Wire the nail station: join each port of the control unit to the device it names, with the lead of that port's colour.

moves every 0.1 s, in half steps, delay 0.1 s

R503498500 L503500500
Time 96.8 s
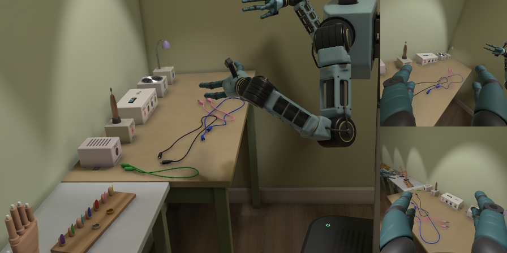C522 R556588777412507453453485587112t519434631i519566631m481566631r481434631e641645775 L513613621460507592586468540112t519566631i519434631m481434631r481566631e593654591

hold
hold
L501498498
hold
R501500498
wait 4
B501502503
B504509512
L501500498 B509518525
B514528539
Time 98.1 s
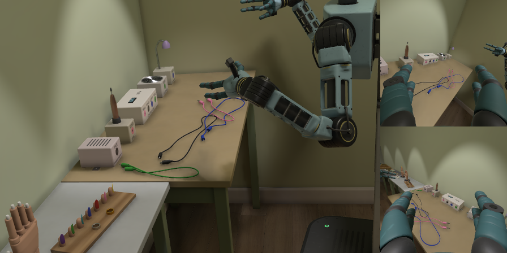C522 R553588775413507451451486586112t519434631i519566631m481566631r481434631e639645774 L513612617458507591585468542112t519566631i519434631m481434631r481566631e593654590

B517537550
B520545560
R501498496 B522551568
B523555575
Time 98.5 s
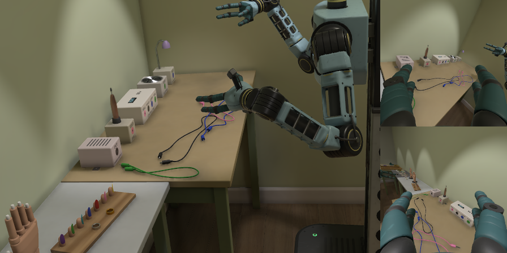C522 R525588748421507439438485577112t519434631i519566631m481566631r481434631e613645762 L509613586445507583578468554112t519566631i519434631m481434631r481566631e593654574

B524558579
B525559581
B525559580
B524558578
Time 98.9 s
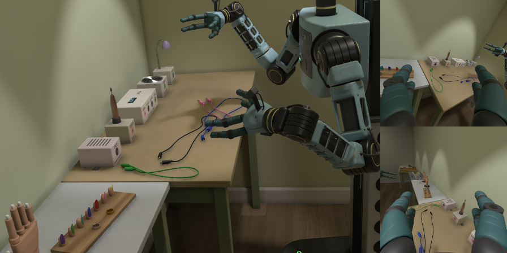C522 R493588701437507423423485562112t519434631i519566631m481566631r481434631e576645736 L514613540428507569564468570112t519566631i519434631m481434631r481566631e598654548

B523554573
B521549566
B519542557
B516534547
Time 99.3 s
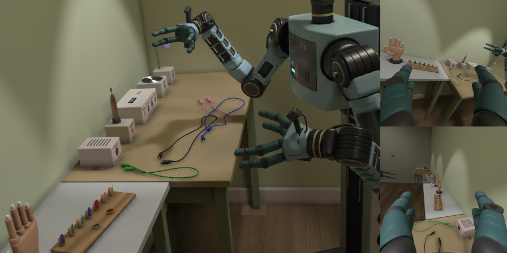C522 R474588654454507411412485545112t519434631i519566631m481566631r481434631e547645704 L527613500415507553548468581112t519566631i519434631m481434631r481566631e608654525

B512525535
B507516522
B503507510
hold
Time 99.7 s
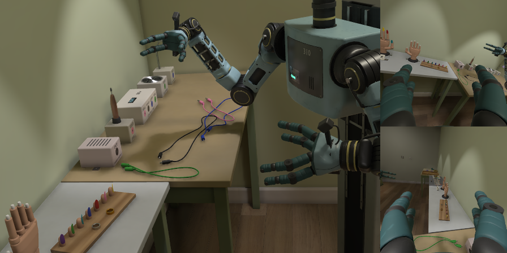C522 R468588632462507408408485536112t519434631i519566631m481566631r481434631e535645685 L535613484411507545541468585112t519566631i519434631m481434631r481566631e615654514

hold
hold
hold
hold
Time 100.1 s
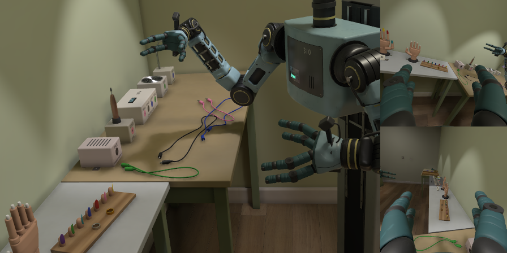C522 R468588633462507408408485536112t519434631i519566631m481566631r481434631e535645685 L535613485411507545541468586112t519566631i519434631m481434631r481566631e615654513

hold
hold
hold
R494532501506500495500t500512500i500488500m500488500r500512500
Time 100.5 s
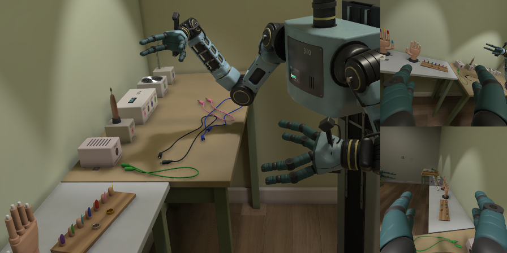C522 R468588632462507408408485536112t519434631i519566631m481566631r481434631e535645685 L535613484411507545541468586112t519566631i519434631m481434631r481566631e615654513

R486568500511498491500
R478606499519498487500t500511500i500489500m500489500r500511500
R474626501523496485500t500510499i500490499m500490499r500510499
R472636502524498483500t500511498i500490499m500490499r500510499
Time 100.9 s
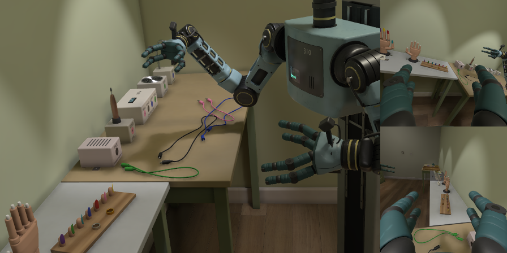C522 R466600632464515408407488535091t519447631i519554632m481554632r481446632e537647685 L535613484411507545541468586112t519566631i519434631m481434631r481566631e615654513

R472638502526498481500t500511493i500489495m500489495r500511495
R472640502526498481500t500515485i500488488m500488488r500512488e518506503
R473640500526498481500t500516483i500483482m500483482r500517482e512504501
R473640500524498483500t500513486i500486484m500486484r500514484e507504497
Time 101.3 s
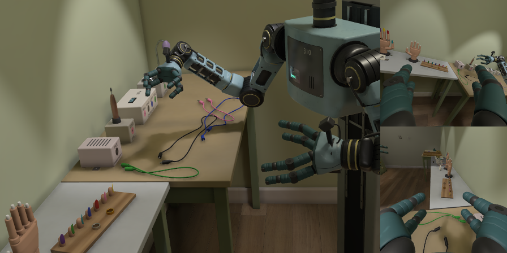C522 R461623632468531411405493532059t519464621i519540625m481540625r481460625e542648686 L535613484411507545541468586112t519566631i519434631m481434631r481566631e615654513

R472638502523500485500t500506493i500489488m500489488r500511488e503502500
R473634503523500485500t500502497i500496495m500496495r500504495e498500499
R476626503522500486500t500501498i500497497m500497497r500503497e493500495
R479606502518500488500t500502499i500498500m500498500r500502500
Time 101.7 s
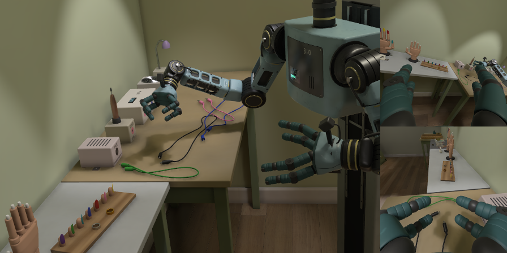C522 R456647632472545415405498530037t519473611i519527611m481527611r481473611e543649686 L535613484411507545541468586112t519566631i519434631m481434631r481566631e615654513

R484582501513500492500t500504498i500495498m500495498r500505498
R492548501t500499500i500500499m500500499r500500499
R497522500t500499500
R502506501503500500500i500502500m500502500r500498500
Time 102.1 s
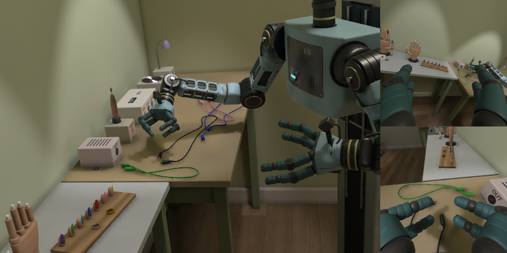C522 R453660633475552418405500530033t519475609i519524610m481524610r481476610e541648685 L535613484411507545541468586112t519566631i519434631m481434631r481566631e615654513

hold
R502498501
hold
hold
hold
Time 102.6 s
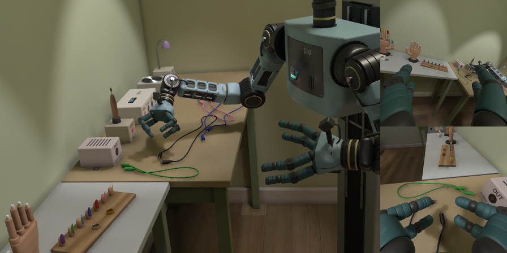C522 R453661633475553419405500530035t519475610i519526610m481526610r481474610e541648685 L535613484411507545541468586112t519566631i519434631m481434631r481566631e615654513

R502496501
hold
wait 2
R504508501500492500500t500504499i500496499m500496499r500504499
R506520499500484500500
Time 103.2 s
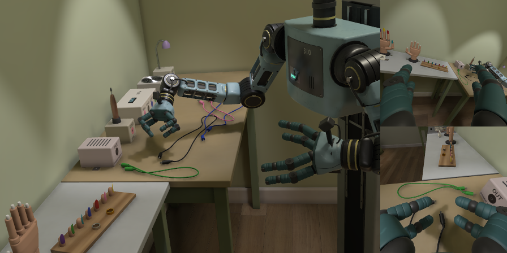C522 R453660633475553419405500530035t519475610i519526610m481526610r481474610e541648685 L535613484411507545541468586112t519566631i519434631m481434631r481566631e615654513

R507538497500474500500t500505499i500496499m500496499r500504499
R507554497500470500500t500505500i500495500m500495500r500505500
R506560499500474500500t500505500i500495500m500495500r500505500
R504560501500480500500t500501500i500499500m500499500r500501500
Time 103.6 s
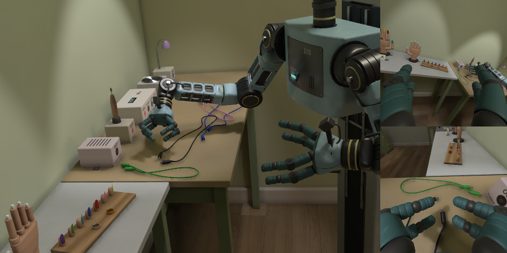C522 R454665632485553416402500518025t519480609i519521609m481521609r481479609e538647684 L535613484411507545541468586112t519566631i519434631m481434631r481566631e615654513

R504548501t500502499i500496498m500496498r500504498
R503536500t500500501i500499500m500499500r500501500
R503522500t500502500i500497499m500497499r500503499
R502512501t500503499i500496498m500496498r500504498
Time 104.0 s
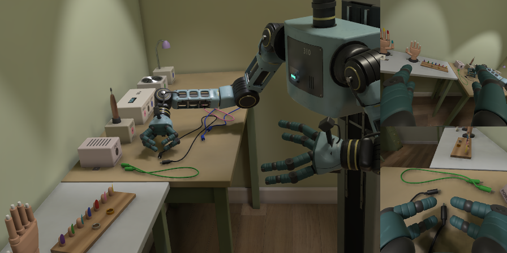C522 R454674632492552415400500509018t519483609i519518608m481518608r481482608e535647682 L535613484411507545541468586112t519566631i519434631m481434631r481566631e615654513

Rt500501500i500500501m500500501r500500501
R502502501
Rt500499501
hold
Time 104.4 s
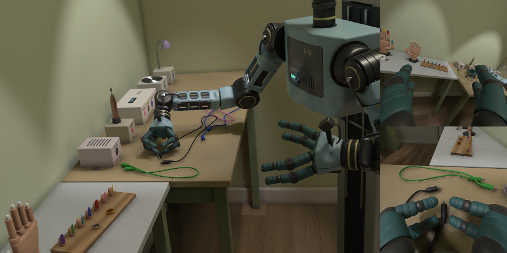C522 R455676632492553415400500509016t519484609i519517609m481517609r481483609e535647682 L535613484411507545541468586112t519566631i519434631m481434631r481566631e615654513

Rt500499500
R502498501500498500500
hold
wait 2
R503502500
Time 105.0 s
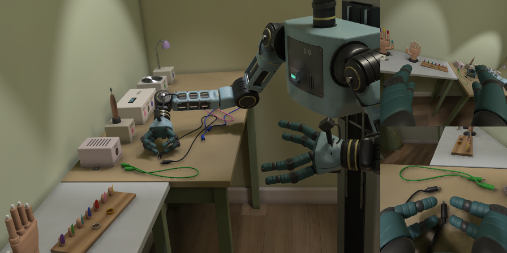C522 R455676632493553415400500509018t519483609i519517609m481517609r481483609e535647682 L535613484411507545541468586112t519566631i519434631m481434631r481566631e615654513

R503506500
hold
hold
R500500500
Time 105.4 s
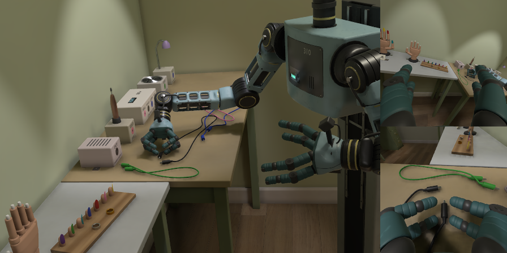C522 R455677632493553415400500508018t519483609i519517609m481517609r481483609e535647682 L535613484411507545541468586112t519566631i519434631m481434631r481566631e615654513

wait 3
Rr500501500
hold
R502504501
R502506501
hold
hold
Rm500499500
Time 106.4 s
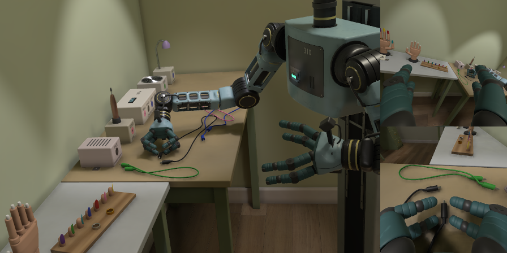C522 R455677632493553415400500508018t519483609i519517609m481517609r481484609e535647682 L535613484411507545541468586112t519566631i519434631m481434631r481566631e615654513

hold
R502506501
hold
R502504501t500505500i500495500m500495500r500505500
R500500500
R499498502t500505500i500495500
Rt500505500i500495500m500495500r500505500
Rt500505500i500495500m500495500r500505500
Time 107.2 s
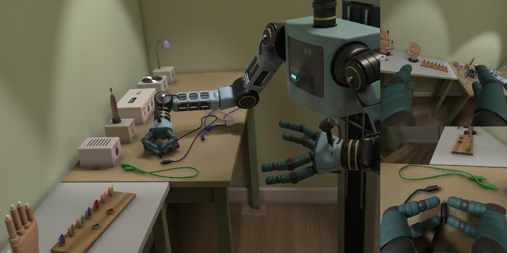C522 R454677632493553416400500509009t519488609i519513609m481513609r481487609e535647682 L535613484411507545541468586112t519566631i519434631m481434631r481566631e615654513

Rt500505500i500495500m500495500r500505500
Rt500505500i500495500m500501500r500505500
Rt500505500i500495500m500501500r500500499
Rt500505500i500495500r500499499
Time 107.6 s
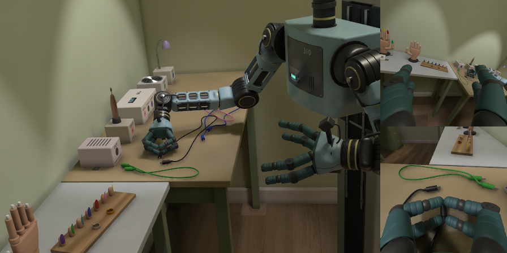C522 R454677632493553415400500508000t519493609i519508609m481510610r481491610e535647682 L535613484411507545541468586112t519566631i519434631m481434631r481566631e615654513

Rt500506499i500494499
Rt500505499i500493499
Rt500503497i500495496m500497498r500504498
Rt500505495i500492493m500494496r500507497
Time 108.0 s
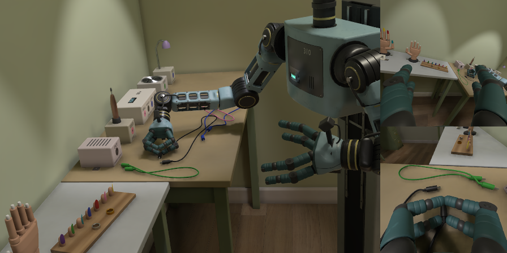C522 R454677632493553415400500508000t519496612i519507613m481511610r481490609e535647682 L535613484411507545541468586112t519566631i519434631m481434631r481566631e615654513

Rt500506494i500490491m500492495r500508495
R502494501
R503490500e501504496
R502480501
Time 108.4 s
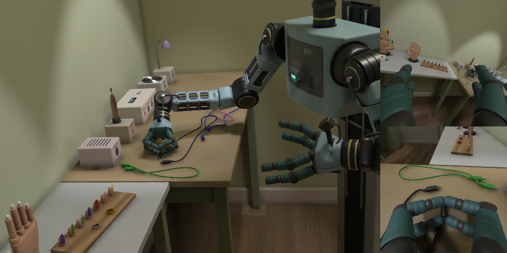C522 R454676632493553415400500509000t519496610i519506611m481511609r481491609e535647682 L535613484411507545541468586112t519566631i519434631m481434631r481566631e615654513

R503468500
R502456501
R502448501
R502456501
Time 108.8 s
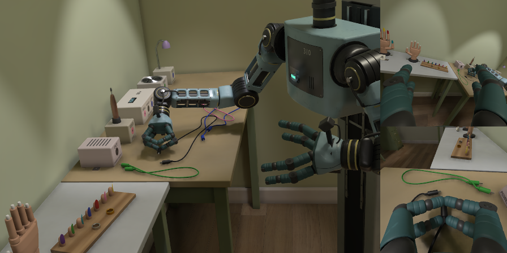C522 R454671632493553415400500509000t519496610i519506611m481511609r481491609e535647682 L535613484411507545541468586112t519566631i519434631m481434631r481566631e615654513

R502470501
hold
hold
hold
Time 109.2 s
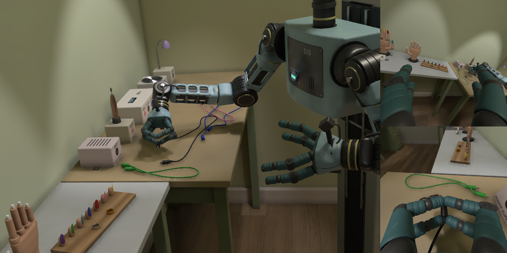C522 R454667632493553415400500509000t519496610i519506611m481511609r481491609e534646684 L535613484411507545541468586112t519566631i519434631m481434631r481566631e615654513

hold
R501490513500512500500
R499482529502524501500
R499474549503536500500
R499472563503542500500e555508522
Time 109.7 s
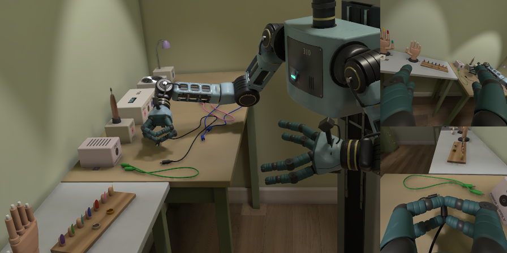C522 R454665635486553417401500516000t519496610i519506611m481511609r481491609e536646685 L535613484411507545541468586112t519566631i519434631m481434631r481566631e615654513

R498474575500546500500e559510520
R498476582500548500500e559510518
R500480589500548500500e559508518
R502482593501548498500e558506515
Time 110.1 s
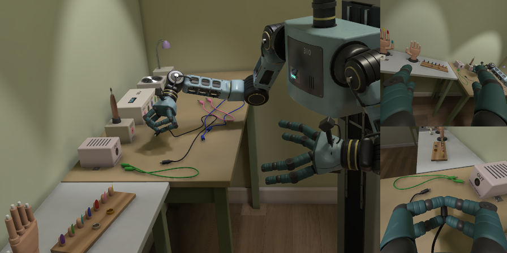C522 R453661647465554423409500541000t519496610i519506611m481511609r481491609e546648689 L535613484411507545541468586112t519566631i519434631m481434631r481566631e615654513

R502486597500548500500
R502490600500548500500
R503494603500548500500
R505496607500548500500
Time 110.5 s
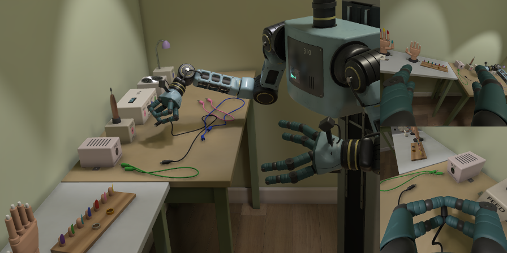C522 R453659664446554436424501565000t519496610i519506611m481511609r481491609e555648691 L535613484411507545541468586112t519566631i519434631m481434631r481566631e615654513

R504500611502550501500e541506495
R504502611502550501500e536508491
R503506613500550500500e530508489
R503506613500548500500e523506492
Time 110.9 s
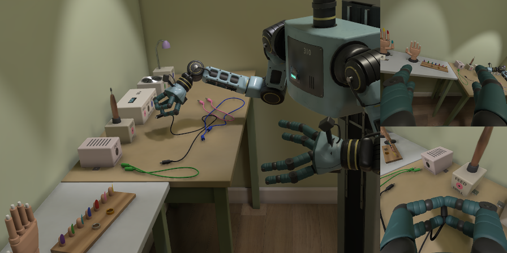C522 R453659683430554454445500583000t519496610i519506611m481511609r481491609e562649691 L535613484411507545541468586112t519566631i519434631m481434631r481566631e615654513

R502510614500548500500
R502512614502548501500
R500516613502550501500
R500518610500550503500
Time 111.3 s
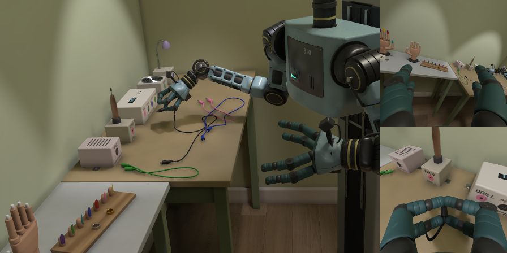C522 R453660702420554474469501595000t519496610i519506611m481511609r481491609e565650690 L535613484411507545541468586112t519566631i519434631m481434631r481566631e615654513

R498524606500550503500e494510484
R494526601502548501500e486510482
R492530590500548500500e480512480
R489530578500544500500e475510480
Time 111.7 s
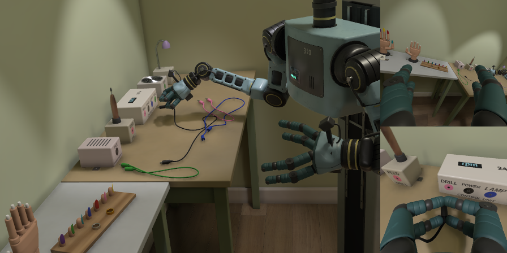C522 R452664720415553497497500600000t519496610i519506611m481511609r481491609e565651688 L535613485411507545541468586112t519566631i519434631m481434631r481566631e615654513

R487528560502538501500
R486522540502528501500
R488514521500518500500
hold
